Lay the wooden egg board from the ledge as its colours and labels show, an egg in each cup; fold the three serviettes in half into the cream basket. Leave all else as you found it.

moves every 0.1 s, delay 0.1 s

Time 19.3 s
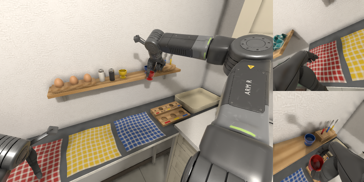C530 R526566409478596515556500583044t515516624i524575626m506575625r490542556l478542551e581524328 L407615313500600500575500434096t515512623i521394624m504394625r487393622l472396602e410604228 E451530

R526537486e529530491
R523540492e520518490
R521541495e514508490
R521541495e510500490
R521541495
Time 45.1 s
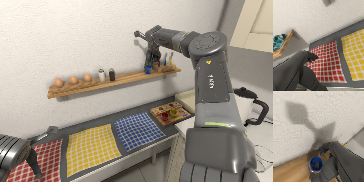C530 R521561439477597511544500590065t515507625i523586626m507587625r490540566l479539560e556520338 L407615312500600500575500434096t515512623i521394624m504394625r487393622l472396602e410604228 E451530

R501506498
R500503498
R500500498
hold
hold
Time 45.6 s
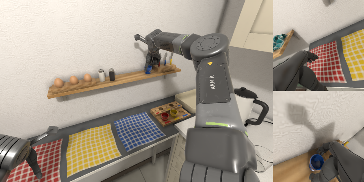C530 R521564439477597511544500590065t515507625i523586626m507587625r490540566l479539560e557521339 L407615312500600500575500434096t515512623i521394624m504394625r487393622l472396602e410604228 E451530

Rt500504500i500496500m500495500
hold
Ri500496500m500495500
Rt500503500i500496500m500495500
Rt500503500i500496500m500495500
Rt500504500i500495500m500495500
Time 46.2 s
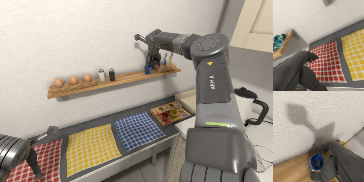C530 R521564439477597511544500590052t515512625i523580626m507579626r490540566l479539560e557521339 L407615312500600500575500434096t515512623i521394624m504394625r487393622l472396602e410604228 E451530

Rt499504500i500495500m500495500
Rt499504500i500494500m500495500
Rt500500499i500494500m500494500
Rt500504499i500498499m500499499
Rt501510499i500498499m500498499r500500498l500500498
